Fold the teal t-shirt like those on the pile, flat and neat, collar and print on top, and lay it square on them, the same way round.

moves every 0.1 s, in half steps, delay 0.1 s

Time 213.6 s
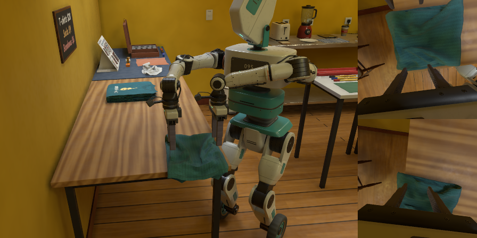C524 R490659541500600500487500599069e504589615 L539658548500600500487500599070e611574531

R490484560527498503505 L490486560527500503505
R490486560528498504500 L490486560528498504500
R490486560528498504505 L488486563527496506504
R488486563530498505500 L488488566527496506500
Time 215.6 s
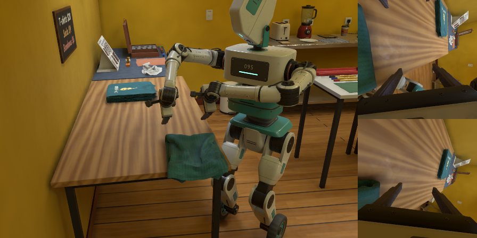C524 R477648606484563576487422561104e498578624 L527648616484563576487422561104e605599531

hold
hold
hold
B500500503
B500500511
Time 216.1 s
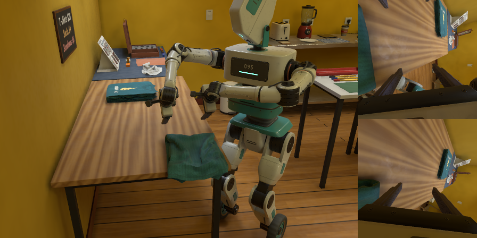C524 R477648606484563576487422561104e498578624 L527648617484562577487422561104e605600531

B500500523
R501500498 B500500535
R502500497 B500500546
L501500498 B500500556
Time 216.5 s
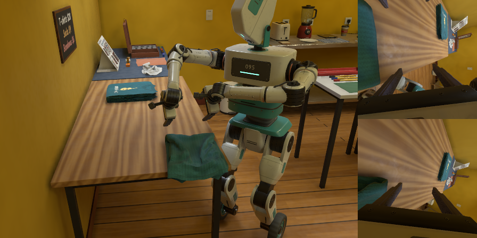C524 R480648598479563575483422560104e499578617 L529648611479562575483422560104e612600531

B500500564
R501500498 B500500570
B500500573
B500500576
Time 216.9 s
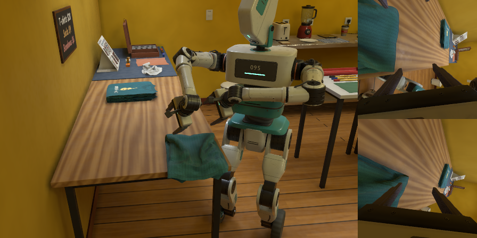C524 R491648574466563570472422556104e507578596 L537648597465562570472422556104e634600533

L500500500 B500500576
B500500574
B500500570
B500500565
